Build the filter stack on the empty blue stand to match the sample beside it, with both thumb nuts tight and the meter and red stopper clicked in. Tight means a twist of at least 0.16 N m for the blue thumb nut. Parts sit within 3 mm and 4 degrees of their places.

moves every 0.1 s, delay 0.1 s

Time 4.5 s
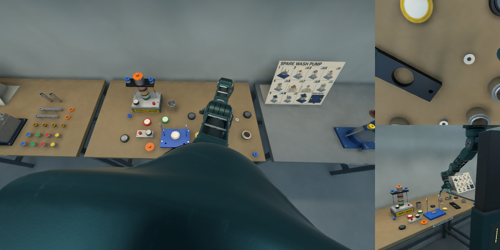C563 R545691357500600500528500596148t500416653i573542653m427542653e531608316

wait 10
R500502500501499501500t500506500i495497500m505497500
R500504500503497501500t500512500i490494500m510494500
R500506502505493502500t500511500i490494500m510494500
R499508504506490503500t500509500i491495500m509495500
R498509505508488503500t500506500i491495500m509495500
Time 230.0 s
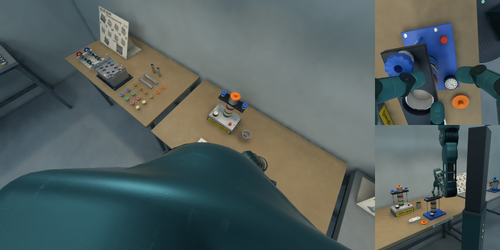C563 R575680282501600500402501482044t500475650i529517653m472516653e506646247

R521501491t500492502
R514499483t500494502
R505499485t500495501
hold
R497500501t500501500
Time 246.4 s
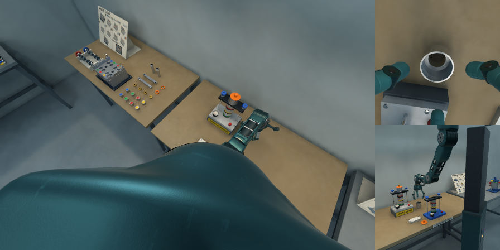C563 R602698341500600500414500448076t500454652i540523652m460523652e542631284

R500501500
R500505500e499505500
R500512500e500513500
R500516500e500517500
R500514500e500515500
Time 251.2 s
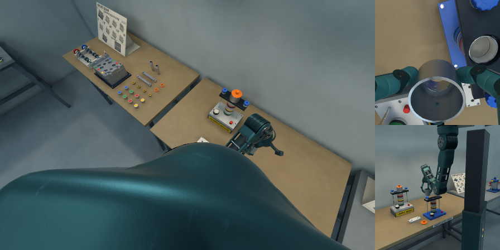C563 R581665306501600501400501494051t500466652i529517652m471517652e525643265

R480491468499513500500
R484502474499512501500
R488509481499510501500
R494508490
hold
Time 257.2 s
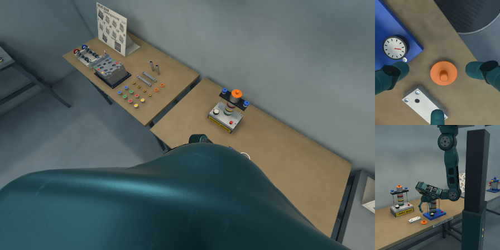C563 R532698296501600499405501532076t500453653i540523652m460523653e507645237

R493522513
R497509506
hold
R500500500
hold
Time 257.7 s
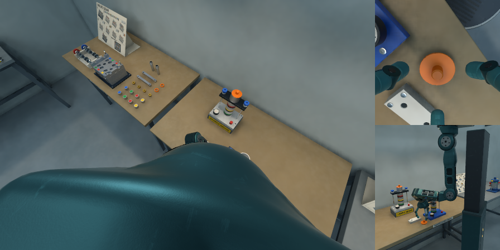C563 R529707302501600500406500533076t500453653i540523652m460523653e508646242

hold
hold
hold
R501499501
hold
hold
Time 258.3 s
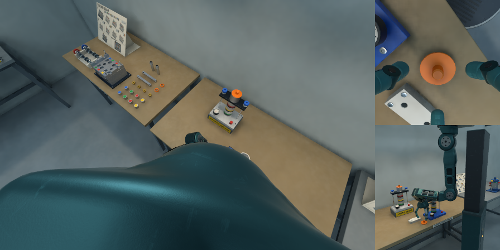C563 R529707302500600500406500533076t500453653i540523652m460523653e508646242

hold
R499507499t500505500i496497500m504497500
R499513499t500511500i491495500m509495500
R499518499t500512500i490494500m510494500
R499519500t500512500i489494500m511494500
R499514500t500513500i489494500m511494500
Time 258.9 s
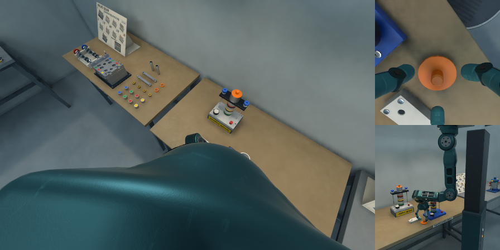C563 R529712302500600500405500533060t500463653i533519653m467519653e508646243

R500508500t500505500i495497500m505497500
Rt500511496i487492495m513492495
Rt500503500i498499500m502499500
Rt500505499i494496498m506496498
Rt500516493i480489489m520489489
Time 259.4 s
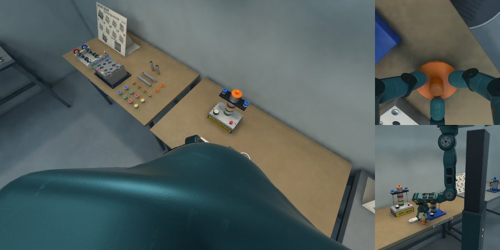C563 R529717302500600500406500533028t500477651i519511650m481511650e508646243

Rt500502501i499499501m502499501
Rt500500502i502501503m499501503
Rt500500501i500500501m500500501
Rt500509496i490494495m510494495
Ri488493494m512493494
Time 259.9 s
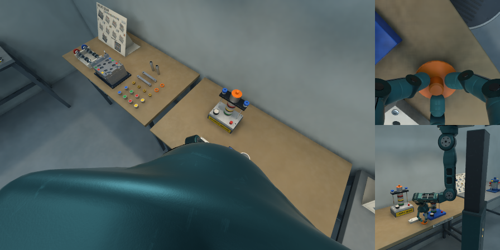C563 R529717302500600500406500533021t500481652i516509651m484509651e508646243

Rt500497502i504503503m496502503
Rt500500501i501500501m500500501
Rt500505498i495497498m506497497
Rt500510496i489494494m511493494
R500498500
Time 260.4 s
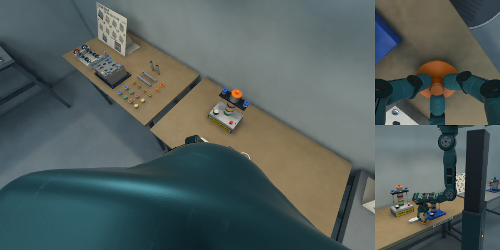C563 R529717302500600500406500533015t500483651i514508651m486508651e508646243

R500494500
R501485497500499500500i491495496
R503474493500498500500
R506463490500496500500
R507456488499494500500
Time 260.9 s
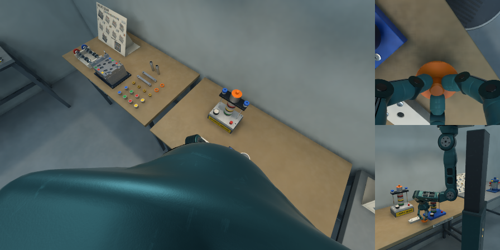C563 R529710301500600501405500531013t500484651i512507650m487507650e508646240

R509452488499493500500
R512449489500492500500
R516448491500491500500
R519450492499491500500
R524452494499491500500
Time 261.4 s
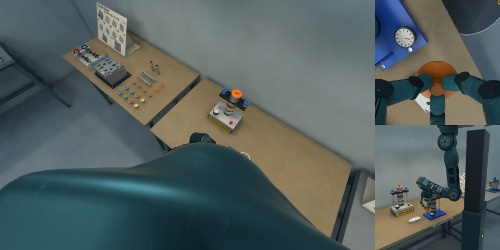C563 R535683295500600501402500518013t500484651i512507650m487507650e506645236

R529454496499491500500
R535459498500490500500
R538465500500490500500
R539471500499490499500
R538477499499490499500
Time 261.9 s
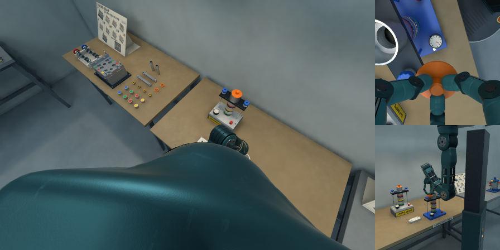C563 R552660293499600501400499500013t500484651i512507650m487507650e510646250

R534486498500491499500
R530494497500492499500
R524504497500493500500
R517511497500495500500
R509509498
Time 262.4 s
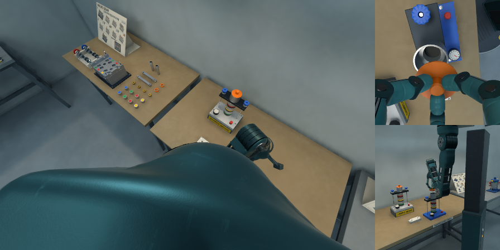C563 R569654292499600500401499484013t500484651i512507650m487507650e519645258

hold
R500500500
hold
R500501500
R500504500500500499500
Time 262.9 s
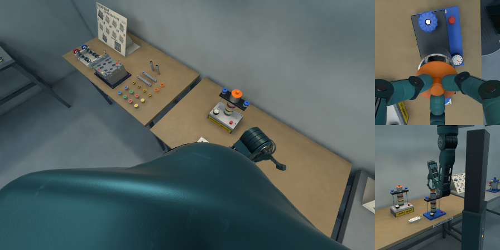C563 R572656291500600500402500482013t500484651i512507650m487507650e519645257

R500507500
R500509500
R500511500
R500511499
R500508499
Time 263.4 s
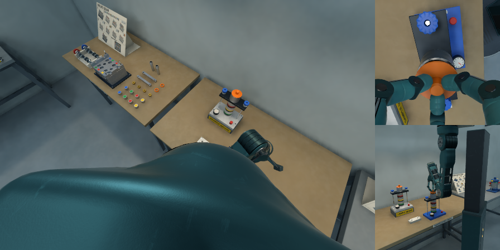C563 R572661291501600500402501482013t500484651i512507650m487507650e516645255

R500505500i491495495m508495496
R500504500
R500502500
hold
hold
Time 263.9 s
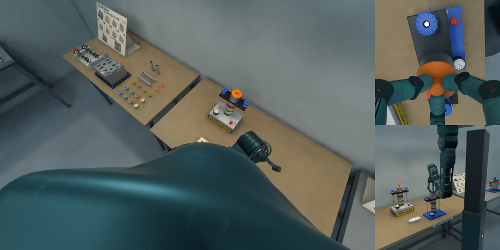C563 R572663291501600500402501482015t500483651i513507651m487508651e515646253

Rt500504498i495497497m504497498
Rt500500499i499500500m501500500
Rt500499500i501500500m499500500
Rt500498500i501501500m499501500
Rt500498500i502501500m498501500
Rt500497500i503501500m497501500
Rt500491501i509505501m491505501
Rt500486501i514508501m486508501
Rt500485501i514508501m486508501
Ri510506501
hold
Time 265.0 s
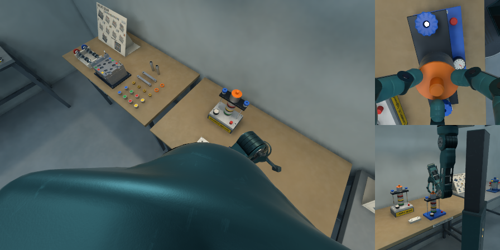C563 R572663291501600500402501482044t500469652i526515652m474515652e515646253

hold
R500499500
hold
R501494499500501500500
R501484496500503500500
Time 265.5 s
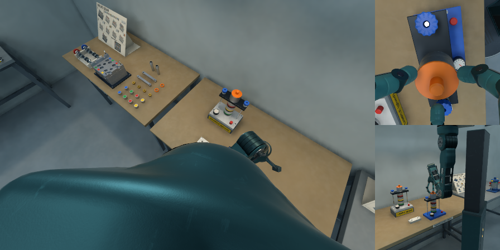C563 R572663291501600500402501482055t500464652i531518652m469518652e515646254

R501480489500506500500
R501484480500508500500
R501492472500509500500
R502501465500510500500
R502509462500511500500
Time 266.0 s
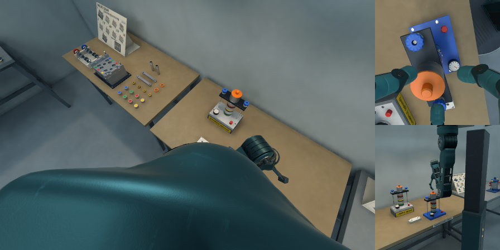C563 R573656281501600501400501495055t500464652i531518652m469518652e517645254

R502514461499511500500
R502517462499511500500
R503519464499510500500
R503518468500509500500
R502515473500507500500
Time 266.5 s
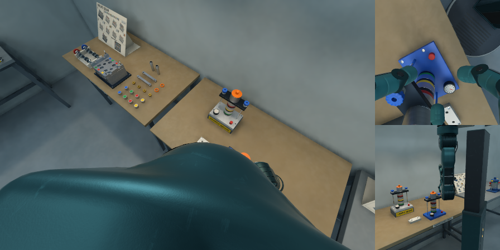C563 R574664260500600500401500516055t500464652i531518652m469518652e507646248

R501511481499505499500
R500505492499502499500
hold
hold
hold
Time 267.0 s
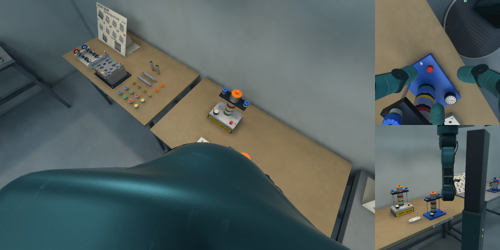C563 R575668254501600500402501521055t500464652i531518652m469518652e502646247

hold
hold
hold
hold
hold
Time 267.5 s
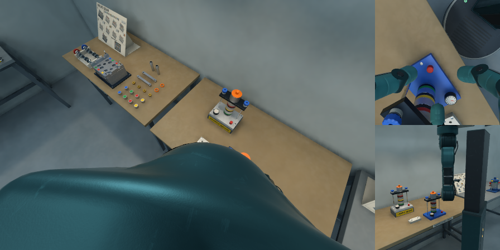C563 R575668254501600500402501521055t500464652i531518652m469518652e502646247

hold
hold
hold
hold
hold
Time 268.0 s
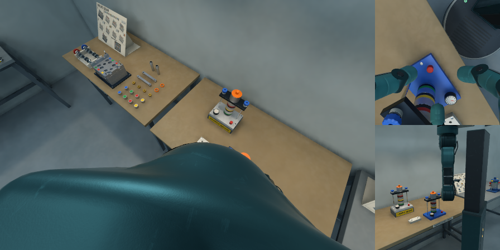C563 R575668254501600500402501521055t500464652i531518652m469518652e502646247

done
